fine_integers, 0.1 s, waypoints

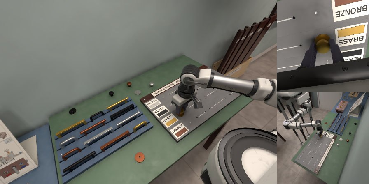R 541 -182 50, 0 1 -100, -5 100 1, 31. Base. Camera 281 173 613, 63 -31 -71, -52 -85 -8
54121,-18239,5021,725,-31395,-150,3148,0,0,0

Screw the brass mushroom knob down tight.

54182,-18285,5012,-10027,-29759,-162,2352,-28,-9,0
